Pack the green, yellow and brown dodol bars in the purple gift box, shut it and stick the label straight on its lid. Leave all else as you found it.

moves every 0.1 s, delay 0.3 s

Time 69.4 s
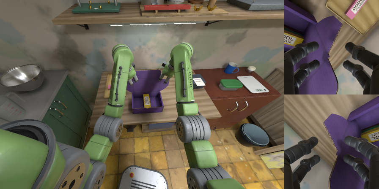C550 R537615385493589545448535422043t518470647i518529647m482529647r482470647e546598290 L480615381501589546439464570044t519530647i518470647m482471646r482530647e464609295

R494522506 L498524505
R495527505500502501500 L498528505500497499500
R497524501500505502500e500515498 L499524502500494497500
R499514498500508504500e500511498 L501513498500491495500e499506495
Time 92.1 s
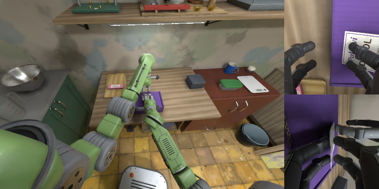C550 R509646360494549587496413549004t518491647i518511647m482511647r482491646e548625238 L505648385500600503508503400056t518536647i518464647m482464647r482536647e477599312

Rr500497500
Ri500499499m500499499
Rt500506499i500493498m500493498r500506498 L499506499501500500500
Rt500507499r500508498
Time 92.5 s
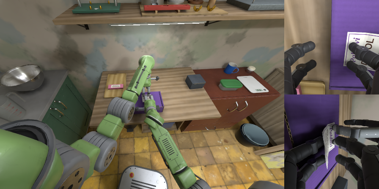C550 R509646361494549587496413549017t518481647i518514647m482514647r482483646e548625238 L505650385500600503508503400055t518536647i518464647m482464647r482536646e477600313

Ri500495499m500495499r500506499
Rt500503499i500497499m500497499r500506498
R500499497t500503500i500497499m500497499r500505499
R500499496t500502500i500499500m500499500r500503499
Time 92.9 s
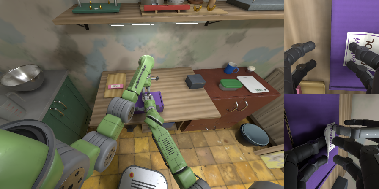C550 R509646361494549587496413549007t518486646i518508645m482509645r482486646e548625238 L505650385500600503508503400056t518536647i518464647m482464647r482536646e477600313

R500498495t500501500i500500501m500500501r500502500 Lr500500502
R500498495i500501501 Lr500499502
R500498495i500501501m500501501r500501500
hold
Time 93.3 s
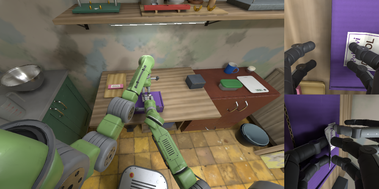C550 R509646360494549587496413549003t518487646i518506644m482506644r482488646e548625238 L505650385500600503508503400056t518536647i518464647m482464647r482537646e477600312

Rm500501500 L500507498
Ri500501500
Rt500498501i500507501m500507501r500499499
R501499498
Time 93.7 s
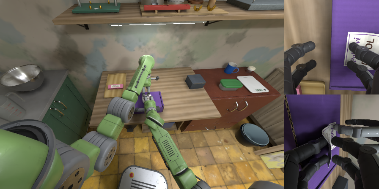C550 R509646359494549587496413549004t518487646i518507646m482507646r482487647e548625237 L505650385500600503508503400056t518536647i518464647m482464647r482537646e477600312

Rr500499499
R501499499500500500500
Lt500500499
Lr500499502
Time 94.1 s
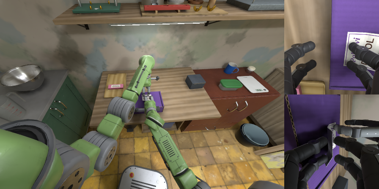C550 R509646359493549587496413549011t518486647i518513646m482513646r482484647e548625237 L505650385499600503508503400055t518536647i518464647m482464647r482536646e477600313

L500500500500500500500
hold
Lt500500501
Lr500499500
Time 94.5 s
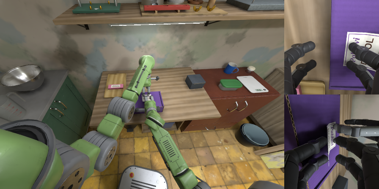C550 R509646359493549587496413549013t518486647i518514647m482514647r482485646e548625237 L505650385499600503508503400055t518536646i518464647m482464647r482535647e477600313

hold
Lr500499499
R500500493
R502500485
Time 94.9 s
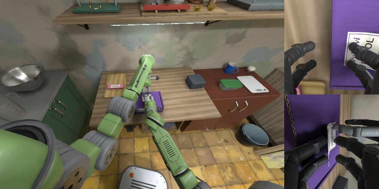C550 R509646359493549587496413549013t518486647i518514647m482514647r482485646e548625236 L505650385499600502508502400055t518536647i518464647m482464647r482536648e477599313

R513496479501500500500
R529492477 Lr500498500
R540491479502500500500e512499467
R545491483502500500500
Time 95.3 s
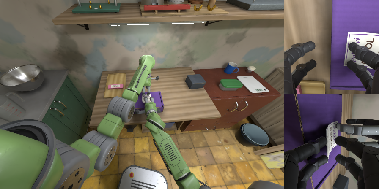C550 R510646354493549587496413549013t518486647i518514647m482514647r482485646e550625234 L505650385499600502508502400055t518536647i518464647m482464647r482537647e477599312

R547493489502500500500 L500501494503500500500
R547495495502500500500 L500502487508500500500
R548498497502501500500 L500503481510500500500
R548497498 L500504478509500501500t500502500
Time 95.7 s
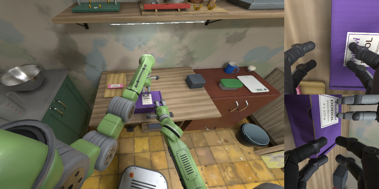C550 R527641347493547588496412547013t518486647i518514647m482514647r482485646e554623220 L505649385499600503508503400055t518536647i518464647m482464647r482535647e477599313

R549498499502500499500 L501504478507500501500t500504500r500505501
R549498500 L501504478506500501500t500506501r500506501
R534499500501500500500 L501504479506500501500r500507501
R513499500 L501503479506500501500t500507501r500508501
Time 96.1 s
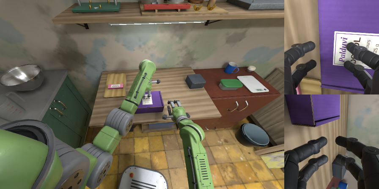C550 R549640346493545589497411545013t518486647i518514647m482514647r482485646e550622214 L506649378499599516508516402051t518532646i518464647m482464647r482531646e475607302

L502500481505500501500t500508501r500509501
R499499499 L504496486504500501500t500508501r500509501
L506493503503500500500t500507501r500508501
L506491525502500500500t500502500r500502500
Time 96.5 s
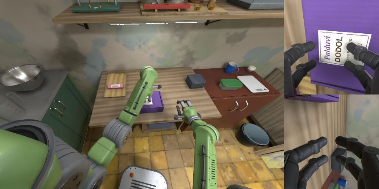C550 R560639346492544590497410544013t518486647i518514647m482514647r482485646e545623216 L506648370498597525508525404053t518533646i518464647m482464647r482533646e473613291

L504493539t500497500r500497500
L502497543502500500500t500496500r500496500
L500503532503500500500t500496500r500496500
L499508514503500500500
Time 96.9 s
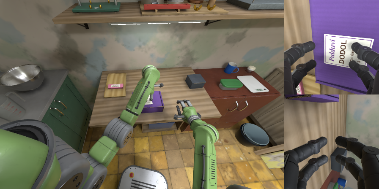C550 R560639346492544590496410544013t518486647i518514647m482514647r482485646e545623217 L509645375498596528507529404060t518540647i518464647m482464647r482540647e475612293

L499508495503500500500
L500506482503500500500
L501505476503500500500
L501505474503500500500t500505501r500504501
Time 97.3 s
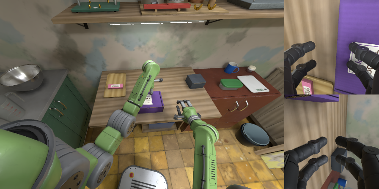C550 R560639346492544590496410544013t518486647i518514647m482514647r482485646e545623215 L509647386498595531508531405055t518535647i518464647m482464647r482535647e477609301

L501504474502500501500r500505501
L502504474502500501500t500507501r500507501
L501504474t500508501
L501504473502500501500r500508501
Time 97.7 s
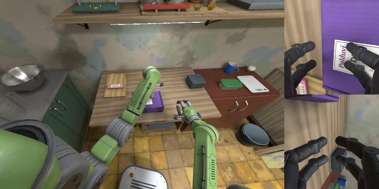C550 R560639346492544590496410544013t518486647i518514647m482514647r482485646e545623216 L510647377498594535508535407051t518532646i518464647m482464647r482532646e475614293

L500504480t500508501r500508501
Lt500508501r500508501
Lt500508501
Lt500508501r500508500
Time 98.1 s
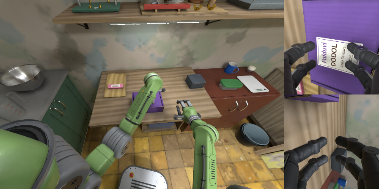C550 R560639346492544590496410544013t518486647i518514647m482514647r482485646e545623216 L511647367497592539508539408053t518533646i518464647m482464647r482533646e473617284

Lt500508501
hold
Rt500496500i500504500m500504500r500496500 L500501497t500508501r500507501
Rt500491500i500509500m500509500r500491500 L500490497r500506501
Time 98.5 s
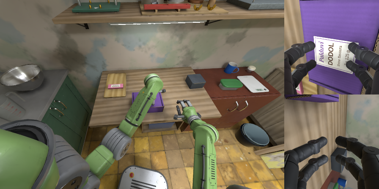C550 R560639346492544590496410544013t518486647i518514647m482514647r482485646e545623216 L511647366497592538508538408055t518535646i518464647m482464647r482536646e473618283

Rt500486500i500515500m500514500r500486500 L495478497
Rt500488500m500512500r500488500 L484468497t500498500r500497500
Rm500508500 L471468494t500494500r500495500
L461473493t500494499
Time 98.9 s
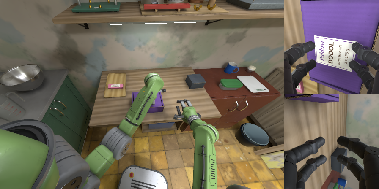C550 R560639346492544590496410544024t518480647i518519647m482520647r482480646e545623216 L511644366497592538507538408062t518542647i518464647m482464647r482542647e473617283

L456479492r500496499
L454482492r500498500
Re500499500 L457484493r500499500e485501494
L464486494e489502497
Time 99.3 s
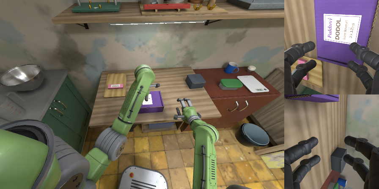C550 R560639346492544590496410544044t518470647i518530647m482529647r482471646e545623216 L498632364497592538507539408057t518537647i518464647m482464647r482538647e469613281

L473490495e492499497
L486494497e496498498
Le499499500
hold
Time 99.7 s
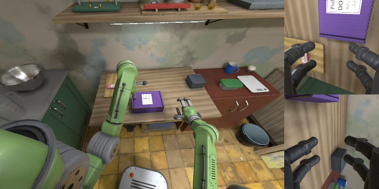C550 R560639346492544590496410544044t518470647i518530647m482530647r482470646e545622216 L481625361497592539507539408056t518536646i518464647m482464647r482536647e462612278

L500499499500500500500
hold
hold
hold
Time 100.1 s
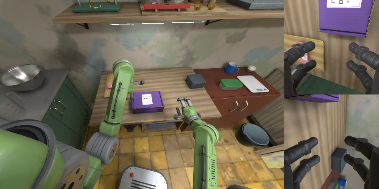C550 R560639346492544590496410544044t518470647i518530647m482530647r482470646e545622216 L479624361497592538507538408056t518536646i518464647m482464647r482536647e461612278

hold
L500500499
hold
hold
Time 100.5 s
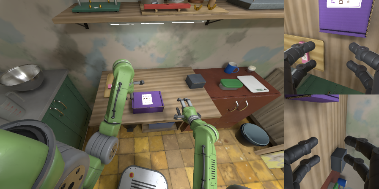C550 R560639346492544590496410544044t518470647i518530647m482530647r482470646e545622216 L479624361497592538507538408056t518536646i518464647m482464647r482536647e461612278

hold
hold
hold
hold
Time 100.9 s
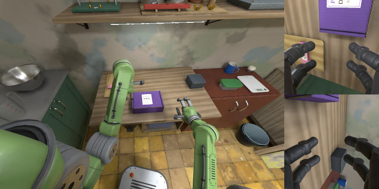C550 R560639346492544590496410544044t518470647i518530647m482530647r482470646e545622216 L479624361497592538507538408056t518536646i518464647m482464647r482536647e461612278

done
